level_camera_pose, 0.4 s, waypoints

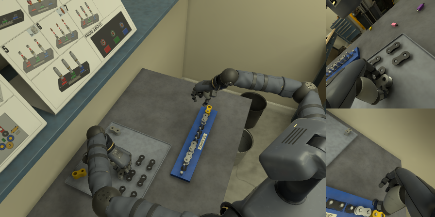R 182 892 867, 0 100 0, -83 0 56, 19, tips 15 24 124, 15 71 125, 7 44 74, -10 40 66, -22 39 60. L -171 1032 571, -1 100 0, -92 -1 40, 12, tips 15 -28 124, 15 -66 126, 7 -44 74, -10 -40 66, -22 -39 60. Base. Camera 1056, 1 74 68, 100 -1 0
R546723467500600500417500556019t500500500i500500500m500500500r500500500l500500500 L457758393499600500408499540012t500500500i500500500m500500500r500500500l500500500 B500500500

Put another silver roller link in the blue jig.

R546723467500600500417500556018i499500500m500500499r500501500 L457758393499600500408499540001t500493500i501509500m500501499
